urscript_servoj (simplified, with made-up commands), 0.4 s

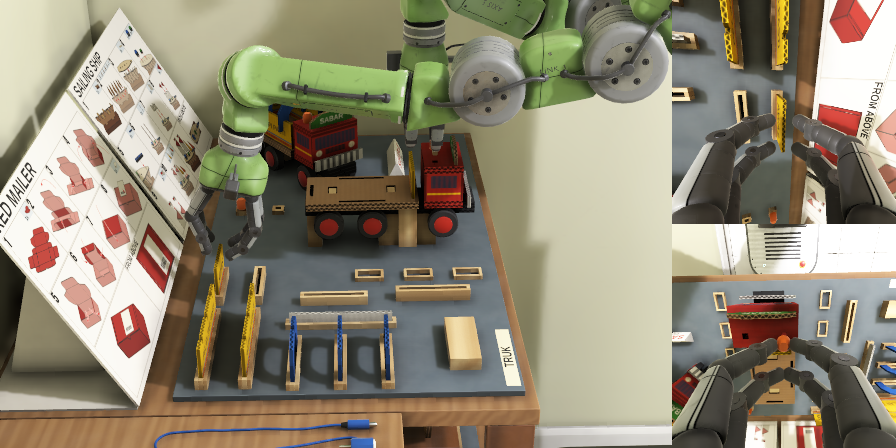R joints -31 -25 93 49 70 -160 11, 415 0 187, 1 0 -100, 0 100 0, 11, tips 18 -13 147, 18 13 147, -18 6 144, -18 -6 144. L joints -7 35 30 32 148 99 -24, 709 129 88, 24 0 -97, 97 -1 24, 18, tips 18 17 147, 18 -17 147, -18 -17 147, -18 17 147. Torso joints 747. Base. Camera 513 1531 833, 2 -89 -46, -100 -1 -3
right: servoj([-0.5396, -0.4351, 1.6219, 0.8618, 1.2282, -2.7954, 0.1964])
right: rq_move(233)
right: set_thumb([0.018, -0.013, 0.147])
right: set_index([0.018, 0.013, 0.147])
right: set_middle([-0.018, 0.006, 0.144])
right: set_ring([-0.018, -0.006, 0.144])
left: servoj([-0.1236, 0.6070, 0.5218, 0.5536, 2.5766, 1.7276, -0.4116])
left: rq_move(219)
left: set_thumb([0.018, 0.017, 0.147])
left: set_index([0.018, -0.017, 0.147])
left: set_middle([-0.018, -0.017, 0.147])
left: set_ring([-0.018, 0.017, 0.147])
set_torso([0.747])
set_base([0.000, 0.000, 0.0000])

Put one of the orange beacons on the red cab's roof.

right: servoj([-0.5386, -0.4315, 1.5936, 0.8781, 1.2180, -2.7796, 0.1825])
right: rq_move(255)
right: set_thumb([0.018, -0.004, 0.143])
right: set_index([0.018, -0.002, 0.140])
right: set_middle([-0.018, -0.002, 0.141])
right: set_ring([-0.018, 0.001, 0.140])
left: servoj([-0.1239, 0.6061, 0.5232, 0.5526, 2.5763, 1.7275, -0.4110])
left: set_thumb([0.018, 0.016, 0.147])
left: set_index([0.018, -0.018, 0.147])
left: set_middle([-0.018, -0.018, 0.147])
